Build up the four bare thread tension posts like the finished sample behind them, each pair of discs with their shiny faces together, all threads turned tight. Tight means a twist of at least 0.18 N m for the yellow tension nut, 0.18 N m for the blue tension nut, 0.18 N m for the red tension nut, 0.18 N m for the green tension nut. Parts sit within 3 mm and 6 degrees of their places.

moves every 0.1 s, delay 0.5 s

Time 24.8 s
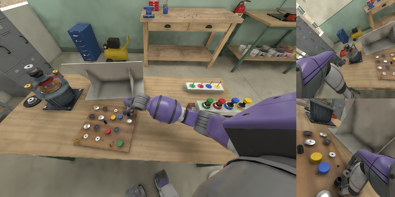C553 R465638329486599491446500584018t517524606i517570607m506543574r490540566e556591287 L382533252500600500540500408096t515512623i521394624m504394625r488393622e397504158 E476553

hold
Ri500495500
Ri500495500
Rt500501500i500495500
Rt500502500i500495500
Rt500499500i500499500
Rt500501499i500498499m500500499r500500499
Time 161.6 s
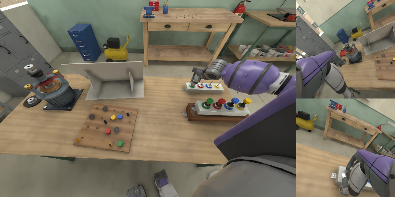C553 R573614368484599505533500594014t517525606i517566608m507544567r490541560e609546281 L382533252500600500540500408096t515512623i521394624m504394625r488393622e397504158 E476553

R554501505m500500499
R550502504
R541504503
R528507502
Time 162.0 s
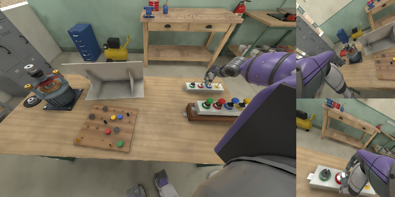C553 R596614372484599505531501595014t517526607i518565607m507544566r490542558e611532281 L382533252500600500540500408096t515512623i521394624m504394625r488393622e397504158 E476553

R515509500
R505506500
Rt499501499i500497499
R500500500m500500502r500500501
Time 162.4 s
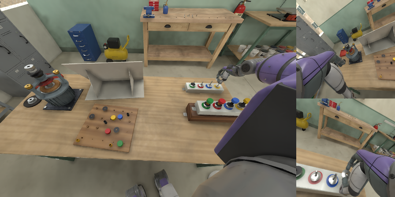C553 R618614374484599506532500595014t517526607i518566607m507544565r490542558e611534281 L382533252500600500540500408096t515512623i521394624m504394625r488393622e397504158 E476553

hold
Rm500499502r500499502
R500501500t500501499
R500503500
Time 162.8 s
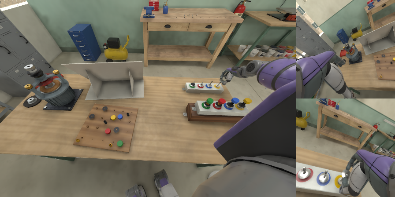C553 R623617374484599506532500595014t517526607i518566607m507544565r490542558e610542280 L382533252500600500540500408096t515512623i521394624m504394625r488393622e397504158 E476553

R500503500
R500503500
R500503500
R500503500
R500503500
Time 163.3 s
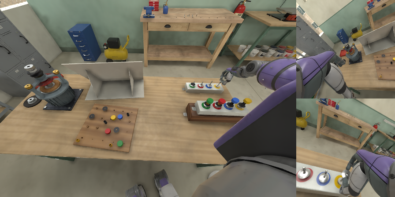C553 R623617374484599506532500595014t516526607i517566608m507544567r490541560e610543280 L382533252500600500540500408096t515512623i521394624m504394625r488393622e397504158 E476553

R500504500
R500506499
R500506499
R500506499
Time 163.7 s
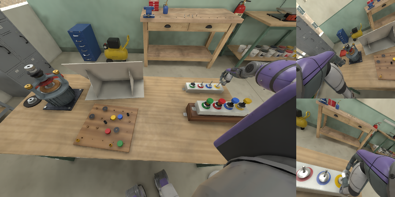C553 R623618374484599506532500595014t516526607i517566607m507544567r490541560e610544280 L382533252500600500540500408096t515512623i521394624m504394625r488393622e397504158 E476553

R500506500
R500506500m500500501
R500506500t500501499i501496499
R500506499t500500499i501497499
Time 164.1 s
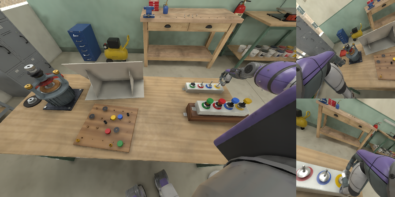C553 R623620374484599505532500595014t516526607i517566608m507544567r490541560e609546280 L382533252500600500540500408096t515512623i521394624m504394625r488393622e397504158 E476553

R500506499
R501505500
R500506500t500501500i500496499m500500499
R500506499t500502500r500501499
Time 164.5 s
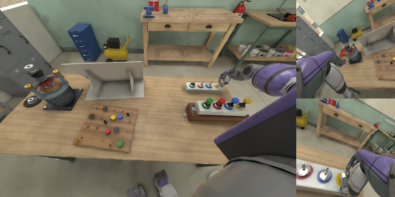C553 R623622374484599505532500595014t516526607i517566608m507544567r490541560e608548281 L382533252500600500540500408096t515512623i521394624m504394625r488393622e397504158 E476553

R500506499
R500506500m500501499
R500506500t500502499i501495498m500501498r500500499
R501505500t500501499i501496498
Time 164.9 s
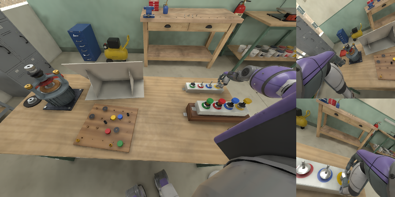C553 R623625374484599505532500595014t516526606i518566608m507544568r490541560e607550281 L382533252500600500540500408096t515512623i521394624m504394625r488393622e397504158 E476553

R501504500t500500499m499500500
Ri500497499m500499501r500500501
R500501499m500499502
R500501499
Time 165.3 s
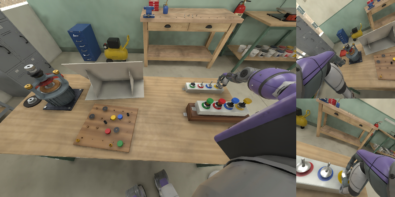C553 R623627374484599505532500595014t517526607i517566608m507544567r490542559e606553281 L382533252500600500540500408096t515512623i521394624m504394625r488393622e397504158 E476553

hold
hold
Rt500501500i501496499r500499501
Ri501497499
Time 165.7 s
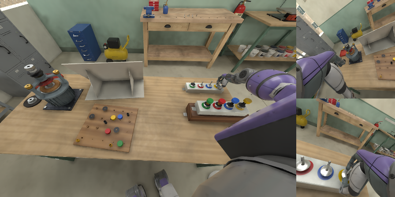C553 R623629374484599505532500595015t517526606i518566608m506544566r490542559e605554282 L382533252500600500540500408096t515512623i521394624m504394625r488393622e397504158 E476553

Ri500499500r500501500
Rt500499500i499500500r500501499
Rt500498500i500501500
Rt500497500i500502500
Rt500497500i500503500
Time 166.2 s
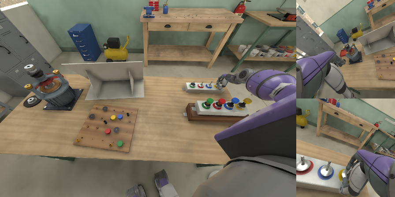C553 R623629374485599506532500595014t517526606i517566608m506544567r490542560e605554282 L382533252500600500540500408096t515512623i521394624m504394625r488393622e397504158 E476553

Rt499494500i499507500m500500501r500499501
Ri499507499m500500504r500499504
Rm500500505r500499505
Rm500500505r500499504
